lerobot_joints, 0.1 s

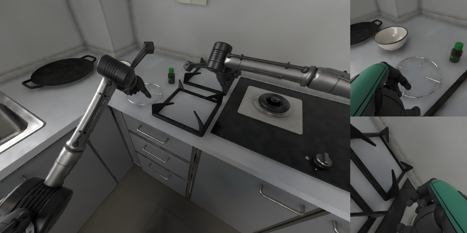R joints 100 32 -94 83 37 -86 70, 674 -206 97, 9 -36 -93, 93 -32 21, 22, tips 15 21 124, 15 72 125, 7 43 75, -10 40 66, -21 39 60. L joints 47 15 -26 104 7 -91 74, 630 114 97, 28 -38 -88, -79 -61 1, 21, tips 15 -22 124, 15 -72 125, 6 -44 74, -10 -40 66, -22 -39 60. Torso joints 193. Base. Head 0 35. Camera 170 0 433, 70 0 -71, 0 -100 0
{"right_j1.pos": 99.7, "right_j2.pos": 32.1, "right_j3.pos": -94.4, "right_j4.pos": 83.0, "right_j5.pos": 37.5, "right_j6.pos": -85.6, "right_j7.pos": 70.2, "right_grip.pos": 23, "right_thumb_x.pos": 15.0, "right_thumb_y.pos": 21.2, "right_thumb_z.pos": 124.3, "right_index_x.pos": 15.1, "right_index_y.pos": 72.2, "right_index_z.pos": 125.1, "right_middle_x.pos": 6.5, "right_middle_y.pos": 43.4, "right_middle_z.pos": 74.8, "right_ring_x.pos": -9.7, "right_ring_y.pos": 40.2, "right_ring_z.pos": 65.8, "right_little_x.pos": -20.8, "right_little_y.pos": 39.4, "right_little_z.pos": 59.6, "left_j1.pos": 46.7, "left_j2.pos": 15.2, "left_j3.pos": -25.8, "left_j4.pos": 103.7, "left_j5.pos": 6.5, "left_j6.pos": -90.6, "left_j7.pos": 74.1, "left_grip.pos": 22, "left_thumb_x.pos": 15.3, "left_thumb_y.pos": -21.6, "left_thumb_z.pos": 124.2, "left_index_x.pos": 15.4, "left_index_y.pos": -72.1, "left_index_z.pos": 125.0, "left_middle_x.pos": 6.3, "left_middle_y.pos": -43.6, "left_middle_z.pos": 74.0, "left_ring_x.pos": -10.1, "left_ring_y.pos": -40.2, "left_ring_z.pos": 66.0, "left_little_x.pos": -21.6, "left_little_y.pos": -38.7, "left_little_z.pos": 59.8, "t1.pos": 193.0, "forward.pos": 0.0, "left.pos": 0.0, "turn_left.pos": 0.0, "pan.pos": 0.0, "tilt.pos": 34.6}

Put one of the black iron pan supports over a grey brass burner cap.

{"right_j1.pos": 100.3, "right_j2.pos": 32.6, "right_j3.pos": -95.4, "right_j4.pos": 84.4, "right_j5.pos": 37.6, "right_j6.pos": -82.5, "right_j7.pos": 62.6, "right_grip.pos": 22, "right_thumb_x.pos": 15.1, "right_thumb_y.pos": 21.5, "right_thumb_z.pos": 125.0, "right_index_x.pos": 15.0, "right_index_y.pos": 71.9, "right_index_z.pos": 124.8, "right_middle_x.pos": 6.5, "right_middle_y.pos": 44.2, "right_middle_z.pos": 74.4, "right_ring_x.pos": -9.9, "right_ring_y.pos": 40.2, "right_ring_z.pos": 65.0, "right_little_x.pos": -21.1, "right_little_y.pos": 39.3, "right_little_z.pos": 59.1, "left_j1.pos": 45.1, "left_j2.pos": 16.4, "left_j3.pos": -25.2, "left_j4.pos": 105.5, "left_j5.pos": 10.3, "left_j6.pos": -86.9, "left_j7.pos": 70.1, "left_grip.pos": 22, "left_thumb_x.pos": 15.4, "left_thumb_y.pos": -21.4, "left_thumb_z.pos": 124.2, "left_index_x.pos": 15.3, "left_index_y.pos": -72.2, "left_index_z.pos": 125.0, "left_middle_x.pos": 6.2, "left_middle_y.pos": -43.0, "left_middle_z.pos": 74.2, "left_ring_x.pos": -10.5, "left_ring_y.pos": -39.9, "left_ring_z.pos": 65.8, "left_little_x.pos": -21.3, "left_little_y.pos": -38.5, "left_little_z.pos": 59.7, "t1.pos": 193.0, "forward.pos": 0.0, "left.pos": 0.3, "turn_left.pos": 0.0, "pan.pos": 0.0, "tilt.pos": 34.6}
